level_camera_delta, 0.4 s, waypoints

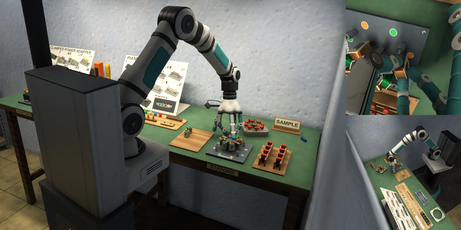R 251 588 1152, 2 97 -25, 95 5 29, 15, tips 0 -15 146, 88 -29 145, 7 11 145, -11 15 147, -95 -31 143. Base. Camera 644, 0 40 92, 100 0 0

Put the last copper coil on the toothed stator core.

R498500493502497499485t499507496i500500500m498500499r509488492l495498496 B500500500
